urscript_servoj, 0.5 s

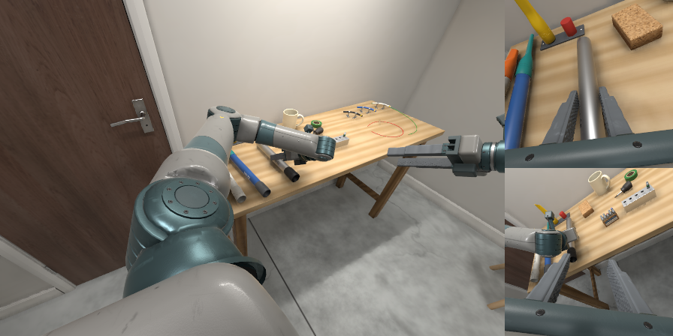R joints 90 -7 -91 44 144 -57 158, 680 309 1036, -20 83 -52, 75 -21 -63, 62. L joints 65 66 -82 99 40 -114 -65, 506 669 851, -17 78 -61, 97 3 -23, 35. Torso joints 661. Camera 94 79 1395, 34 68 -65, 90 -44 0
servoj([1.5757, -0.1302, -1.5935, 0.7688, 2.5127, -1.0010, 2.7662]) # right
rq_move(131) # right
servoj([1.1348, 1.1574, -1.4310, 1.7252, 0.6958, -1.9974, -1.1430]) # left
rq_move(186) # left
set_torso([0.661])

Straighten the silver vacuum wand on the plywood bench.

servoj([1.5742, -0.1287, -1.5939, 0.7724, 2.5121, -0.9985, 2.7657]) # right
servoj([1.2213, 1.1055, -1.5435, 1.6308, 0.7618, -2.0198, -1.2376]) # left
rq_move(198) # left
set_torso([0.662])
